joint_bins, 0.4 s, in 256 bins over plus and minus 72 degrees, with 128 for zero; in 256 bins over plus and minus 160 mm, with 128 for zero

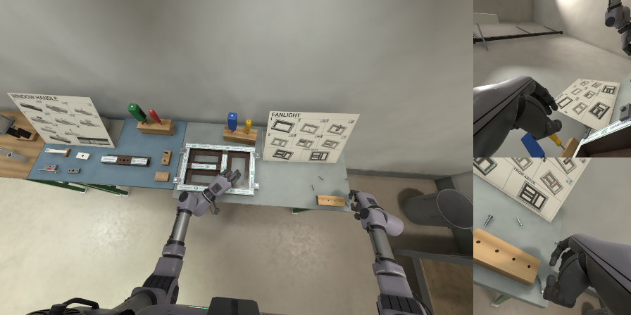R joints -8 36 68 49 -28 -13, 370 -568 41, 0 0 -100, 99 -14 0, 8, tips 15 30 108, 22 62 110, 5 43 74, -11 40 66, -27 37 59. L joints -10 -2 83 115 -50 -138, 434 25 154, 75 -48 -46, -19 51 -84, 18, tips 15 -31 124, 22 -64 125, 5 -64 125, -11 -40 66, -27 -37 60. Torso joints 707. Base. Camera 216 4 944, 36 3 -93, 8 -100 0

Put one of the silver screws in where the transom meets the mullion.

135 123 116 133 131 115 19 128 128 128 128 128 128 128 128 128 128 128 128 128 128 128 128 128 128 128 128 128 48 128 128 128 128 128 128 128 128 128 128 128 128 128 128 128 128 128 128 128
